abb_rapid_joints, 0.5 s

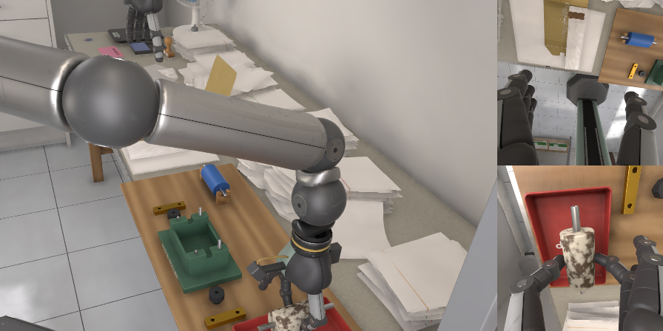R joints 95 56 -121 60 -69 16 10, 553 -560 88, -2 0 -100, 6 100 0, 38, tips 0 -29 145, 23 80 144, 0 26 147, -23 84 143. L joints 129 22 -122 98 -70 33 -109, 544 132 320, 0 0 -100, 0 -100 0, 126, tips 0 76 145, 23 -74 147, 0 -74 147, -23 -74 147. Torso joints 725. Base. Camera 174 -1005 726, 43 73 -53, 88 -48 6
T_ROB_R: MoveAbsJ [95.2,56.1,-120.9,60.3,-68.7,15.6,9.7], vmax, fine, tool0;
T_ROB_R: g_MoveTo 37.5;
T_ROB_R: Set_thumb [0.0,-29.1,144.7];
T_ROB_R: Set_index [23.0,80.1,144.4];
T_ROB_R: Set_middle [0.0,26.1,146.6];
T_ROB_R: Set_ring [-23.0,84.2,143.0];
T_ROB_L: MoveAbsJ [129.1,22.4,-122.4,97.9,-69.5,33.1,-108.8], vmax, fine, tool0;
T_ROB_L: g_MoveTo 126.1;
T_ROB_L: Set_thumb [0.0,75.7,144.9];
T_ROB_L: Set_index [23.0,-74.0,146.6];
T_ROB_L: Set_middle [0.0,-74.0,146.6];
T_ROB_L: Set_ring [-23.0,-74.0,146.6];
Set_torso [724.5];
Set_base [0.0,0.0,0.0];

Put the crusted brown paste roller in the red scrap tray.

T_ROB_R: MoveAbsJ [94.4,56.2,-120.6,60.6,-67.9,15.2,10.0], vmax, fine, tool0;
T_ROB_R: g_MoveTo 23.0;
T_ROB_R: Set_thumb [0.0,-13.6,139.9];
T_ROB_R: Set_index [23.0,79.7,144.6];
T_ROB_R: Set_middle [0.0,2.9,138.8];
T_ROB_R: Set_ring [-23.0,88.6,140.2];
Set_base [-0.1,0.1,0.0];
